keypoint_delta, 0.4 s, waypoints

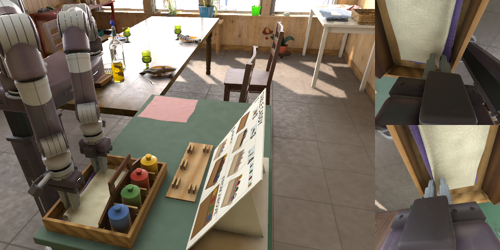R -364 644 613, 0 100 0, 97 0 -25, 16. L -321 646 779, 0 100 -1, -97 0 24, 16. Base. Camera 1538, -1 52 85, 100 2 0

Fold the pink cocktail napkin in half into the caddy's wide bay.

R505416500501499499501499499 L506415499500501500500501500
